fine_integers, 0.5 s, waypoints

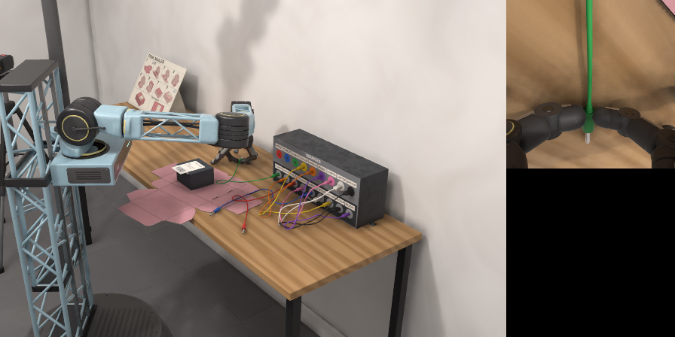R 577 521 7, -4 28 -96, -97 20 10, 6, tips 0 -17 157, 30 111 168, 0 12 160, -30 97 175. Base. Camera 611 -1929 1112, 1 91 -42, 100 -1 0
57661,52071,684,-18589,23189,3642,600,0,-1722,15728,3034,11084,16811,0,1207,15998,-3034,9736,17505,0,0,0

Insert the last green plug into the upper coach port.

57768,52115,3731,-18540,23066,3431,0,0,-971,15428,3034,10772,16986,0,-42,15349,-3034,9373,17689,0,1,-1
